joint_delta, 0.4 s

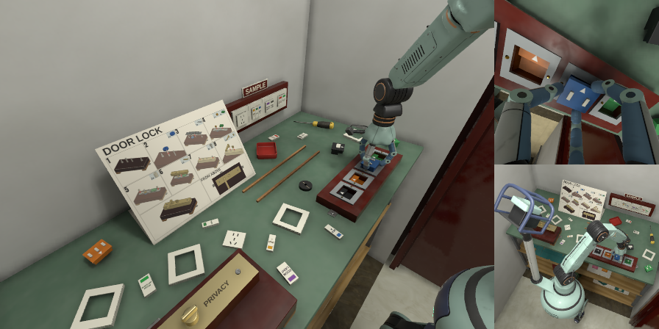R joints 31 30 107 4 37 50, 393 -251 59, -2 -1 -100, 9 -100 1, 50, tips 0 -31 145, 30 17 146, -30 16 146. Torso joints 288. Base. Camera 160 465 547, 64 -48 -60, -63 -77 -6

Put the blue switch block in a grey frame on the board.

R500505501501494499485t500505499i485496496m516495496
